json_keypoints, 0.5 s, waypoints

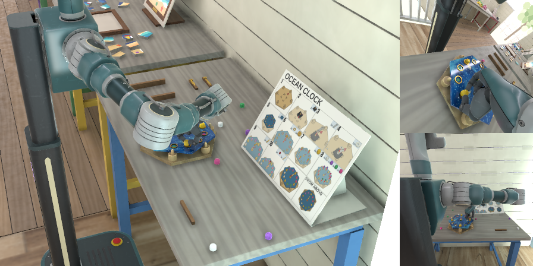R 335 -216 52, 1 0 -100, -49 87 0, 5, tips 18 32 107, 18 60 109, 6 45 62, -10 43 56, -22 42 51. Base. Camera -152 -1587 1049, 30 78 -55, 93 -36 0
{"arm": {"points": [333.5, -216.5, 172.1, 340.8, -226.8, 52.1, 328.5, -205.0, 52.1], "thumb": [17.7, 32.2, 106.5], "index": [17.9, 59.6, 108.7], "middle": [6.3, 44.9, 62.5], "ring": [-10.2, 42.9, 55.7], "little": [-21.8, 41.5, 51.2]}, "base": [0.0, 0.0, 0.000]}

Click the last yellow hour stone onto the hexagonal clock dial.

{"arm": {"points": [337.3, -215.4, 167.0, 343.4, -223.5, 47.0, 333.5, -206.1, 47.0], "thumb": [17.2, 39.3, 102.3], "index": [20.0, 47.6, 101.8], "middle": [6.3, 45.0, 62.4], "ring": [-10.6, 42.4, 55.8], "little": [-21.2, 40.8, 51.4]}, "base": [-0.1, -0.1, 0.000]}
